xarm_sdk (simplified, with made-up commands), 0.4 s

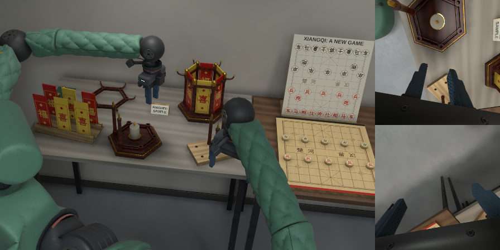R 498 -434 300, 0 -1 -100, 0 100 -1, 110. L 740 5 240, 0 0 -100, 100 0 0, 34. Base. Camera -433 -790 1256, 68 37 -63, 51 -86 4
right.set_servo_cartesian([498.4, -434.2, 299.9, -179.7, -0.2, 180.0])
right.set_gripper_position(850)
left.set_servo_cartesian([739.7, 5.2, 240.4, -180.0, 0.0, 89.9])
left.set_gripper_position(265)
base.move(0.0, 0.0, 0.0)

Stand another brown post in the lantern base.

right.set_servo_cartesian([498.6, -434.2, 299.7, -179.7, -0.2, 180.0])
left.set_servo_cartesian([771.5, -88.1, 237.6, -180.2, 0.1, 90.0])
